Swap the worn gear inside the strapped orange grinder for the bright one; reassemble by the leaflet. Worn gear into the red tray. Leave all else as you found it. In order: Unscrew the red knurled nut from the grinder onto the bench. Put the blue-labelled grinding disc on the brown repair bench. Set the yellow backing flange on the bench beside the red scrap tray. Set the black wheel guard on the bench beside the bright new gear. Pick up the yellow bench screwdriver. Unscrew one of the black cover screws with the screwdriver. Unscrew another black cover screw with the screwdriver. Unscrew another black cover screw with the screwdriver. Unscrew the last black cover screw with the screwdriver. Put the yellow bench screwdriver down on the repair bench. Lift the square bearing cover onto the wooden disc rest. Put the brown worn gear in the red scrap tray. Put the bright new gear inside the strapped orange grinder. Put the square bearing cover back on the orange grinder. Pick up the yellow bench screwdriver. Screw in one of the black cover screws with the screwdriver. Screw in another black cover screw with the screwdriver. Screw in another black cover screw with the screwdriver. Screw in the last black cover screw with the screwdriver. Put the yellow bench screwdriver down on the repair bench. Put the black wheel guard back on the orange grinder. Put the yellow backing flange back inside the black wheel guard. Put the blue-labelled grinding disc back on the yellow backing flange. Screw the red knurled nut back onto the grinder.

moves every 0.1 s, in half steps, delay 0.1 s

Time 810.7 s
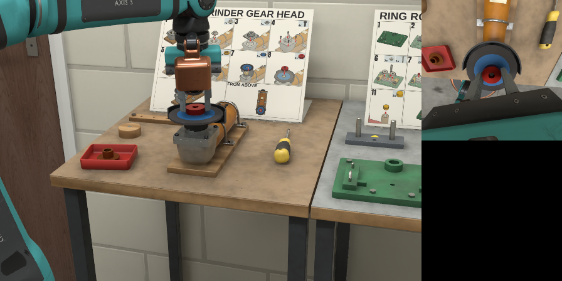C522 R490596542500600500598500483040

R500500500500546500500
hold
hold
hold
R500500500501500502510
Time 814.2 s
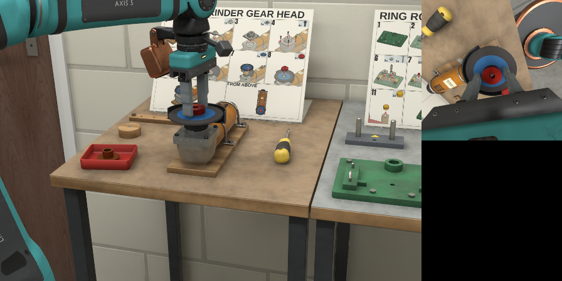C522 R490597542500600500481500402050

R500498498500410500500
R500498498500454500500
hold
R500498498500498500460
R498498498500500500460
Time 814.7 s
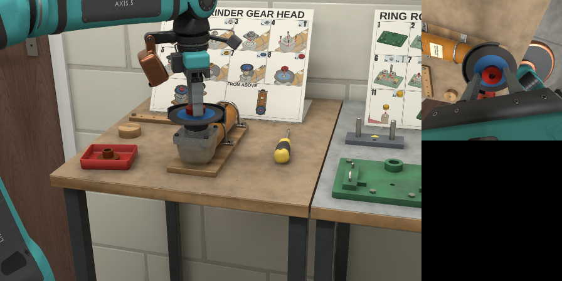C522 R490597542500600500521500402050

R498500498500500500460
R498500498500500500490
R498500498500508500490
R498500498500546500490
R498500498500590500500
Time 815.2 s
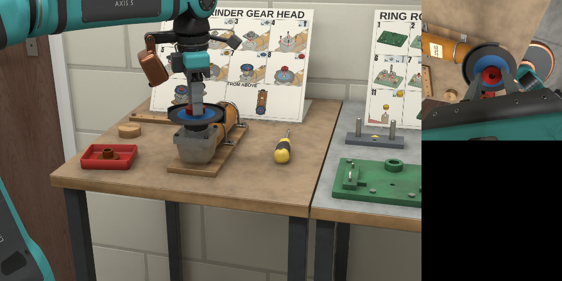C522 R490597542500600500518500402041

R498500498500622500500
R498500498500634500500
R500500498500636500500
R499500498500636500500
R499500498500636500500
